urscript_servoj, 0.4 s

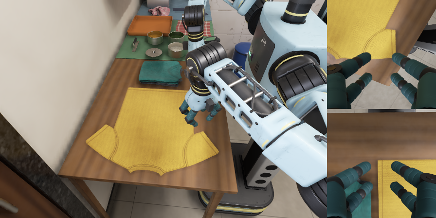R joints 117 40 -107 128 115 -79 -9, 309 -96 154, -15 0 -99, 0 100 0, 29, tips 19 -23 131, 19 22 131, -19 22 131, -19 -22 131. L joints 137 81 -119 136 116 -90 84, 313 232 203, -5 -18 -98, -88 -46 13, 30, tips 19 23 131, 19 -23 131, -19 -23 131, -19 23 131. Torso joints 643. Base. Camera 370 644 658, 9 -68 -72, -99 -11 -2
servoj([2.0356, 0.6941, -1.8694, 2.2294, 2.0094, -1.3869, -0.1484]) # right
rq_move(188) # right
set_thumb([0.019, -0.023, 0.131]) # right
set_index([0.019, 0.022, 0.131]) # right
set_middle([-0.019, 0.022, 0.131]) # right
set_ring([-0.019, -0.022, 0.131]) # right
servoj([2.3937, 1.4063, -2.0682, 2.3809, 2.0279, -1.5760, 1.4602]) # left
rq_move(187) # left
set_thumb([0.019, 0.023, 0.131]) # left
set_index([0.019, -0.023, 0.131]) # left
set_middle([-0.019, -0.023, 0.131]) # left
set_ring([-0.019, 0.023, 0.131]) # left
set_torso([0.643])
set_base([0.000, 0.000, 0.0000])

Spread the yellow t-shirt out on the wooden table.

servoj([1.9729, 0.6756, -1.9040, 2.2066, 1.9736, -1.3545, -0.1621]) # right
rq_move(186) # right
set_index([0.019, 0.023, 0.132]) # right
set_middle([-0.019, 0.023, 0.132]) # right
set_ring([-0.019, -0.023, 0.132]) # right
servoj([2.2957, 1.4551, -2.0981, 2.4457, 1.9711, -1.5125, 1.1340]) # left
set_thumb([0.019, 0.023, 0.130]) # left
set_index([0.019, -0.023, 0.132]) # left
set_middle([-0.019, -0.023, 0.132]) # left
